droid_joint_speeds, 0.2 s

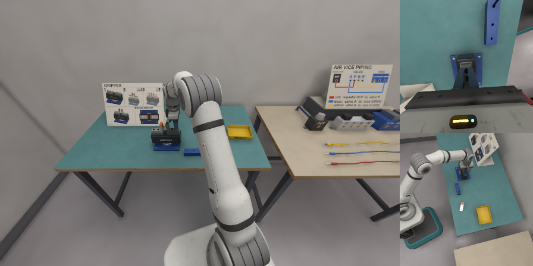R joints -6 37 80 0 63 -67, 673 70 138, 0 0 -100, -96 28 0, 8. Torso joints 490. Base. Head -17 41. Camera 5 126 669, 72 -21 -66, -29 -96 0

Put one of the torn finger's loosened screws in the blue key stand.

[0.06, -0.23, 0.24, 0.00, -0.02, -0.06, 1.00, 0.000, 0.000, 0.000, 0.00, 0.00, 0.00]
